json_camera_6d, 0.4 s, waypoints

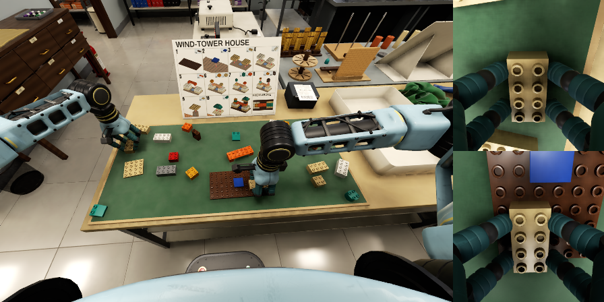R 105 105 536, 0 56 83, -8 -82 56, 24, tips 19 -19 129, 19 22 131, -19 22 131, -19 -19 130. L -368 -27 638, 0 59 81, -99 9 -6, 27, tips 19 21 131, 19 -22 131, -19 -22 132, -19 22 131. Base. Head -4 54. Camera 532, 0 -59 -81
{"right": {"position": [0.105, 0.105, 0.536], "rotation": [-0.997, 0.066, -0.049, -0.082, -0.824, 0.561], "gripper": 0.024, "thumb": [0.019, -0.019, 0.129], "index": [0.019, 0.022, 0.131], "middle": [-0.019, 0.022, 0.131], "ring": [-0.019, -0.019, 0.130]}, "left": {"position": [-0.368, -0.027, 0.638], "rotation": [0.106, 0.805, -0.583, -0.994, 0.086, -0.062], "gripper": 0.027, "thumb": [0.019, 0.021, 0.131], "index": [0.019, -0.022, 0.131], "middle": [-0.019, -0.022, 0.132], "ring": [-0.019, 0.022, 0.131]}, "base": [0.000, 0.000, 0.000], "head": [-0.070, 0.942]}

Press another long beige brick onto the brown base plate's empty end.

{"right": {"position": [0.105, 0.105, 0.537], "rotation": [-0.997, 0.063, -0.051, -0.081, -0.823, 0.562], "gripper": 0.010, "thumb": [0.019, 0.011, 0.113], "index": [0.019, -0.023, 0.100], "middle": [-0.019, -0.025, 0.099], "ring": [-0.019, 0.025, 0.100]}, "left": {"position": [-0.368, -0.027, 0.638], "rotation": [0.106, 0.805, -0.583, -0.994, 0.086, -0.062], "gripper": 0.009, "thumb": [0.019, -0.011, 0.113], "index": [0.019, 0.024, 0.099], "middle": [-0.019, 0.026, 0.098], "ring": [-0.019, -0.025, 0.099]}, "base": [0.000, 0.000, 0.000], "head": [-0.069, 0.942]}
